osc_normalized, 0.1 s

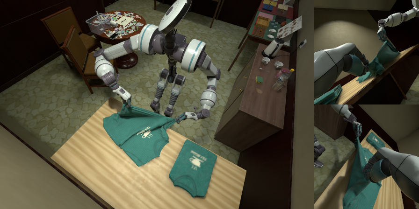R 498 -149 1019, 10 -1 -100, 1 100 -1, 0, tips 15 58 150, 30 71 156, 5 76 157. L 341 278 865, 64 -54 -55, -42 36 -83, 0, tips 24 -60 151, 31 -76 158, 7 -52 149. Base. Camera 985 370 2012, -51 -24 -83, -49 87 5

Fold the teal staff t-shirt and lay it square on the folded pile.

[-0.012, 0.013, -0.008, 0.000, 0.000, 0.000, 1.00, 0.000, 0.000, 0.000, 0.000, 0.000, 0.000, 0.000, 0.000, 0.000, -0.006, 0.000, -0.004, 0.000, 0.000, 0.000, 1.00, 0.000, 0.000, 0.000, 0.000, 0.000, 0.000, 0.000, 0.000, 0.000, 0.000, 0.000, 0.000]
